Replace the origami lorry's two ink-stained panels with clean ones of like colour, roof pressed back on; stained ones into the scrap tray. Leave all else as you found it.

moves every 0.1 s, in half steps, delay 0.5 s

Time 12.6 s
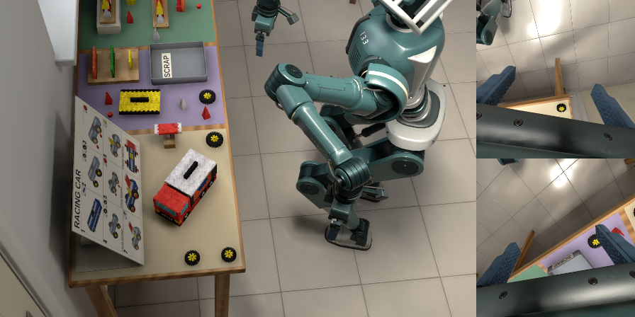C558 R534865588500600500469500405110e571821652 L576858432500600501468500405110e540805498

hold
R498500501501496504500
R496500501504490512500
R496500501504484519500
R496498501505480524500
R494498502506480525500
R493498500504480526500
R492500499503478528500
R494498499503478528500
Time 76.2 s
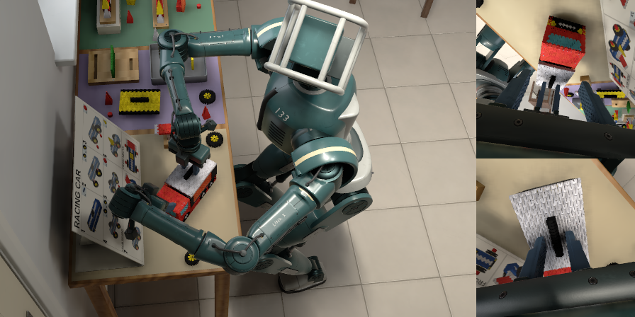C558 R480889486500600500586500448034e465842559 L461874453530582549415500552070e513848400

R560474538
R540484525
R521492512
hold
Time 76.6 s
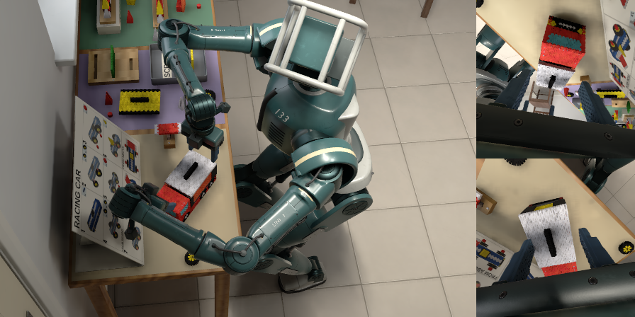C558 R491876492500600500586500448070e465834562 L461874453530582549415500552070e513848400

hold
hold
hold
hold
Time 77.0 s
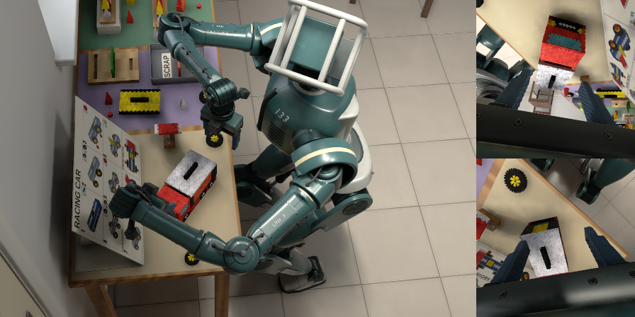C558 R502871500499600500586501448080e466830564 L461874453530582549415500552070e513848400

hold
hold
hold
hold
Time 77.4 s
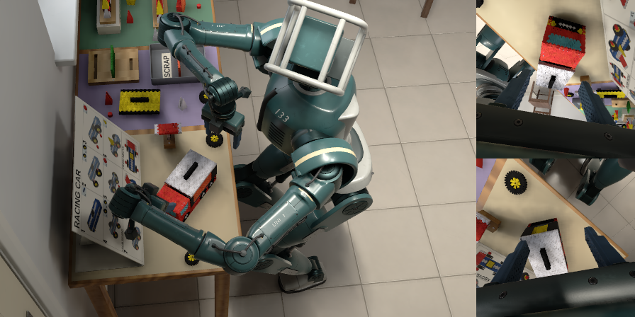C558 R502871500500600500586501448080e466829564 L461874453530582549415500552070e513848400

hold
hold
hold
hold
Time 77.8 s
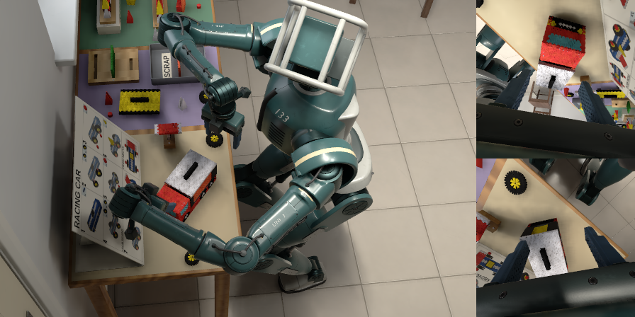C558 R502871500500600500586500448080e466829564 L461874453530582549415500552070e513848400

hold
hold
hold
hold
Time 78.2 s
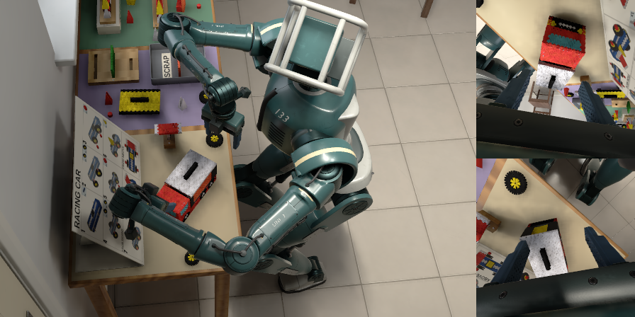C558 R502871500500600500586500448080e466829564 L461874453530582549415500552070e513848400

done
